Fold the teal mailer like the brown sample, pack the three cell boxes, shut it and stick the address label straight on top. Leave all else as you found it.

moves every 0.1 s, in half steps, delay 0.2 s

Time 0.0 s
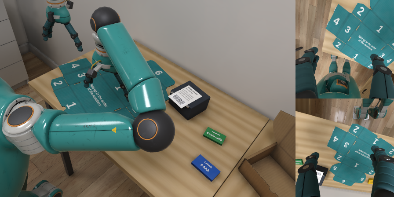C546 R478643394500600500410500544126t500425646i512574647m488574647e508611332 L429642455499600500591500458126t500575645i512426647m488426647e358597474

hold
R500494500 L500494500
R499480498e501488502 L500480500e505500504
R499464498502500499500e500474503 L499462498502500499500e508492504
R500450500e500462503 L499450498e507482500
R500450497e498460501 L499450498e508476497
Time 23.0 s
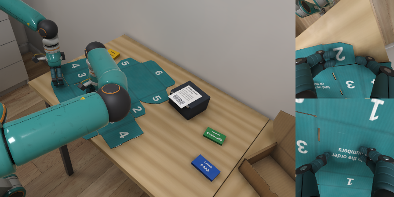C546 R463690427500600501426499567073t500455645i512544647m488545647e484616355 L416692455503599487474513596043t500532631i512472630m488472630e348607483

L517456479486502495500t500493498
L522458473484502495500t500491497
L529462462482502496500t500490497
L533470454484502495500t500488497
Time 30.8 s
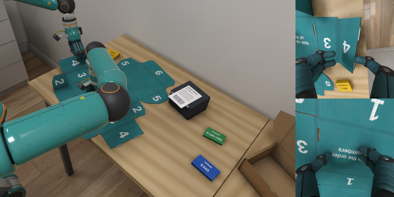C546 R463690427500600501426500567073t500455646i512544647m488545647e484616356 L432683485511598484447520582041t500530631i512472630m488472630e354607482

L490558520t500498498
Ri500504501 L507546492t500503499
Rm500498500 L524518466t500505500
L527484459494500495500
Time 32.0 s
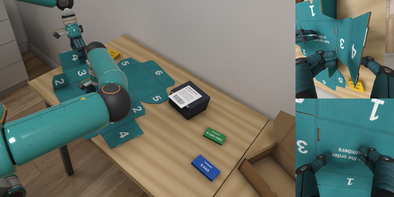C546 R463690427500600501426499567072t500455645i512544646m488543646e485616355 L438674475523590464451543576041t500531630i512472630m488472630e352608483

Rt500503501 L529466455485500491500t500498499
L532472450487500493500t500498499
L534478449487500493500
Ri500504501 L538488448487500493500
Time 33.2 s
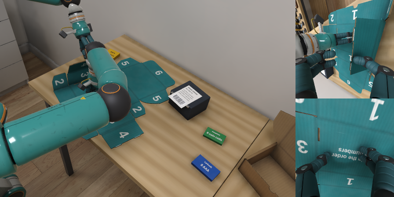C546 R463690427500600501426500567072t500455646i512544646m488544646e484616356 L453656452531581451458558570038t500528629i512472630m488472630e360606481

L495484514
hold
hold
R502484496t500504497i500500498m500498497 L509512478517510509500t500503500i500497500m500497500
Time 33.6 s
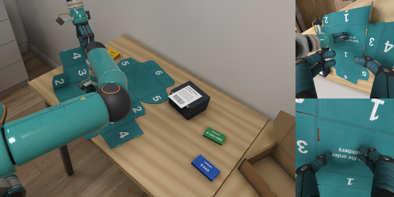C546 R463690427500600501426500567072t500455645i512544646m488544646e484616356 L450648456524588460456547577039t500528629i512472630m488472630e362598480

R510450493t500508491i500489486m500489485 L513524455536518518500t500507504i500489509m500489509e563472477
R536438485504498502500t500510487m500488485 L518524441546522520500t500511512i500485516m500485516e576464467
R560456474504498505500t500510488i500489488m500490489 L514526443546520517500t500514515e581466461
R582482465505498506500t500507492i500497495m500497496 L512542453538516516500
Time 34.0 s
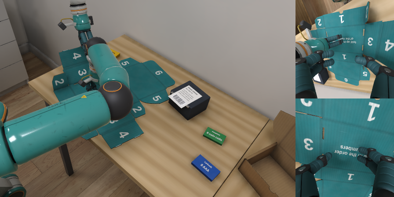C546 R464683426500600501425499567057t500462640i512537639m488535638e485613354 L452652451513596474460529587051t500533632i512465636m488465636e368596478

R596490464506496508500i500497498m500497499 L510552464530512512500i500499502m500499502
R600496463507496510500t500502501i500499499m500496499 L506574478519508508500t500503502
R598498463508496507500t500500505i500493498m500492498 L501590492t500499499
R590508466506496505500t500497502i500498500m500499500e514506456 L500598500t500499499
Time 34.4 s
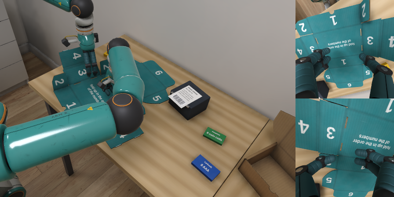C546 R485679418494600506424491565041t500471630i512530631m488528631e493612340 L454663441500600500469500595073t500546646i512456646m488456646e385593470

R578516470505496506500t500500498m500502501e510508470 L501596502
R547514482 L500588500
L500576500
R500500500m500501500 L500556500
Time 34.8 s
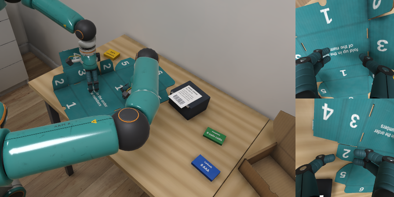C546 R501681412489599509423486562040t500470631i512527631m488527631e495613333 L454681441500600500469500595072t500545645i512456646m488456646e388601470

L500542500
L498524501
L500524503i500499501m500499501
Lm500498501
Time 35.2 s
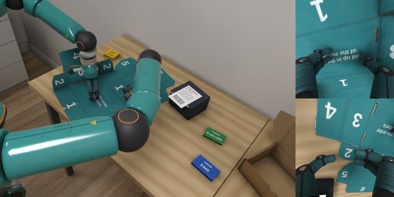C546 R501680412490599509423486562040t500471630i512528631m488528631e495613333 L454689441501600500469500595071t500546645i512457646m488457646e389607470

Lt500499501
L500524503501500502500i500498502
hold
R504500505 Lt500499501i500497502m500497502
R505500506
Lt500498500m500496501
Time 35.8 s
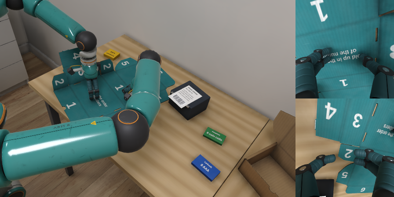C546 R501681412490599509423486562040t500471630i512528631m488528631e495614333 L454689441500600500469501595071t500546645i512457646m488457646e389607470

hold
Li500496501
hold
R501520502
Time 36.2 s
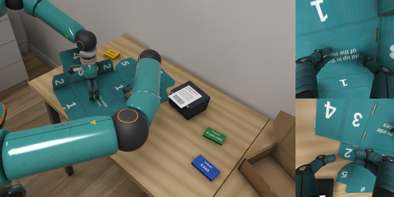C546 R501681412490599509423486562040t500471630i512528631m488528631e495614334 L454689441501600499469501595071t500545645i512457647m488457647e389607470

R501552504 Lm500496500
R501570504 Lt500499501i500496501
R501562504
R499542506 Lm500496501
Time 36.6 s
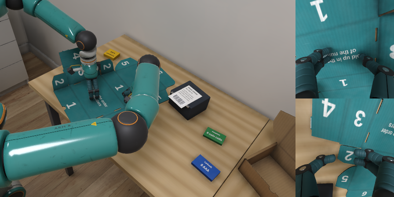C546 R501687413489599509423486562040t500471630i512528631m488528631e495616334 L454689441501600499469501595071t500545645i512457646m488457647e389608470

R497520510 Li500496501
R494506515
R492506516 Lm500495500
R494506515 Li500495501
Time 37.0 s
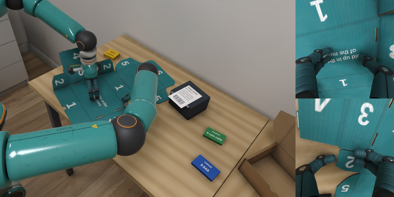C546 R500694414490599509423486562040t500471629i512528631m488528631e494621336 L454689441500600499469501595071t500545646i512457646m488457647e389607470

hold
R499498508 Lt500499500
R499486508
R497472512504498505500t500503501
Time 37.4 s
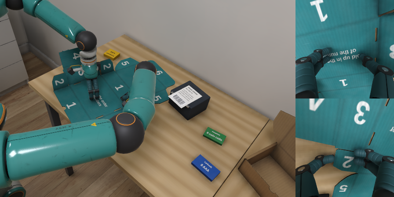C546 R499694415490599508423487563042t500469629i512528631m488528631e493621337 L454689441500600500469500595072t500545646i512457646m488455646e389607470

R495460514508498507500t500505500e503478498
R492456519509498508500t500506499 Li500494502m500498501
R488456527510498510500t500507498
R481460535511498514500t500508497 Lm500498501
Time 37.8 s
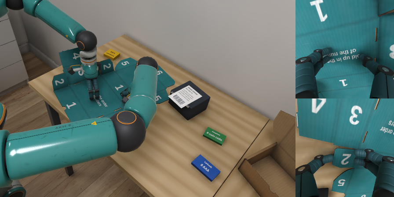C546 R498688416487599511424483562044t500467632i512528631m488528631e494619337 L454689441500600499469501595072t500545645i512457646m488455646e389607470

R476464541511498514500
R471476548510498513500t500508499 Li500493501m500498500
R468488550507498510500t500505500
R468500550 Li500493501m500499500
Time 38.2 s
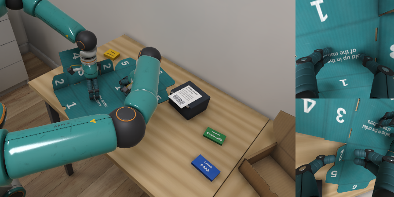C546 R495678422480596518425473561038t500473628i512528631m488528631e493616338 L454689441501600499469501595072t500545645i512457647m488455647e389607470

R467512548497500500500t500498503
R470526546492500493500t500496504 Li500493501
R473536544489500489500t500495504
R479538539489500489500t500496502 Lm500501500
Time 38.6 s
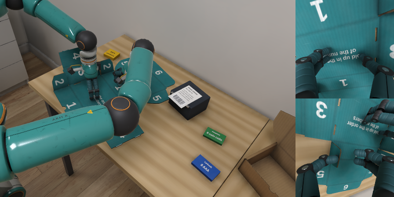C546 R488679432479596518425472560035t500476628i512528631m488528631e490617346 L454689441500600499469501595072t500545645i512457647m488455647e389607470

R483544531491500489500t500496501e468506547
R489544521494500492500
R494540515495500494500t500498500 Li500492501
R504512502496500495500
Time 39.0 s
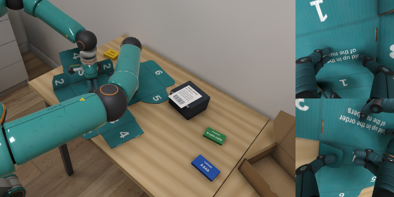C546 R483687439487599511423483562039t500471630i512528631m488528631e482619358 L454689441500600499469501595072t500545645i512457647m488455647e389607470

R515464481 Lt500500501
R526430465t500499500 Lm500502500
R530426457t500500499
R533442447t500501499
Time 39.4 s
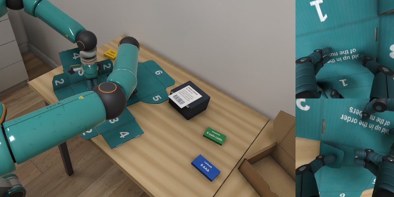C546 R485684437490599509423486562041t500470630i512528631m488528631e482618359 L454689441500600499469501595072t500545646i512456646m488455647e389607470

R534464433e538470431 Lm500502500
R521482423 Li500491501
R493492419 Lm500503500
R468500419 Lt500500499
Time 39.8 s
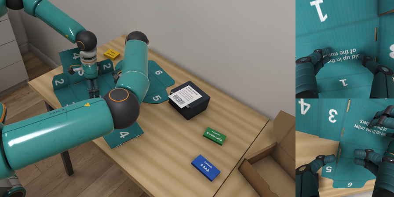C546 R491673424490599509423486562040t500471629i512528631m488528631e490611346 L454689441500600500469500595072t500545646i512457646m488455646e389607470

R456502420
R450504422e517486427
R445510426 Lt500500501
R439518434 Lt500500501i500490501
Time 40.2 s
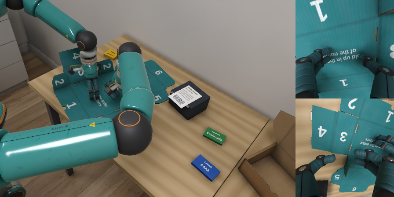C546 R483673405490599510423486562040t500471629i512528631m488528631e497608324 L454689441500600499469501595071t500545645i512457646m488456646e389607470

R432526444
R426534453497500500500
R425536455
R442528464e501504489 Lm500501501
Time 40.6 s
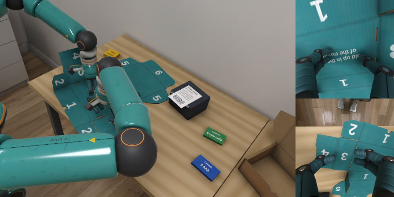C546 R468677391490599509423486562040t500471629i512528631m488528631e498608315 L454689441500600499469501595071t500545645i512457646m488456646e389608470

R473514485
R496504498 Li500489501
Lt500500501
hold
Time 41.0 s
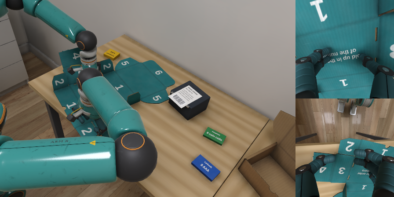C546 R460681386490599509423487562040t500471629i512528631m488528631e498609314 L454689441501600499469501595071t500545645i512457646m488456647e389607470

hold
R502534503
R501566504
R500570503 Lm500501500
R502554503
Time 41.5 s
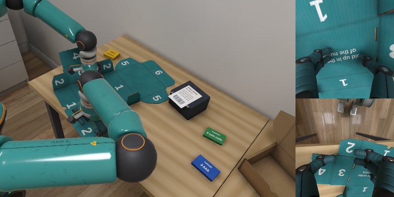C546 R460687386489599509423486562040t500471629i512528631m488528631e499613315 L454689441501600499469501595071t500545646i512456647m488456647e389607470

R499532508 Lt500501500
R495512514
R494506515
R494506515
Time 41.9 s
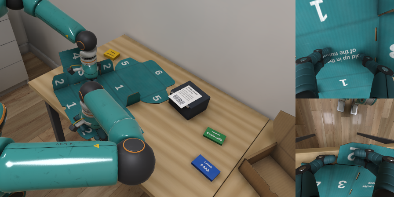C546 R459694387490599509423486562040t500471628i512528631m488528631e498617316 L454689441500600499469501595071t500545646i512456646m488456647e389607470

Rt500501502
R497504510
R497492510t500503502 Li500488500
R496480511502498503500t500504502 Lm500500501
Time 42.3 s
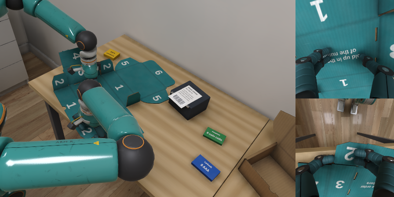C546 R458694388490599508423487563043t500468629i512528631m488528631e498617319 L454689441500600499469501595071t500545645i512457646m488457647e389607470

R495468514506498505500t500506500
R495458516509498508500
R491454525511498511500t500509497 Li500492501
R486456531511498511500t500510497e500482500 Lt500499500i500495500
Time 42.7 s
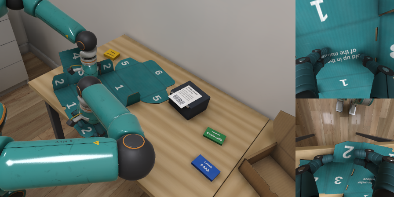C546 R457689389488599510423485562045t500465632i512528631m488528631e498616319 L454689441501600499469501595074t500546645i512452646m488457646e389607470

R481460540513498513500t500512496e499486508 Lt500494500i500503500m500502500
R475466550511498514500t500512496 Lt500489499i500508500m500506499
R470482553509498511500t500511498 Lt500485499i500511500m500509499
R468494550506498508500 Lt500486499m500507500
